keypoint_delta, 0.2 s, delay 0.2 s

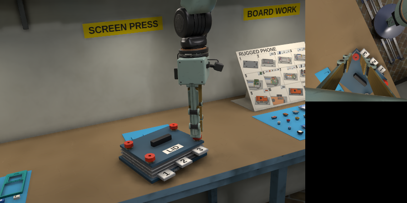R 114 372 814, 0 100 0, -30 0 -95, 37. Base. Camera 1277, -3 31 95, 100 9 0

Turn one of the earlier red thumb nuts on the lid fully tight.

R474491498469499501533499500 B500500500
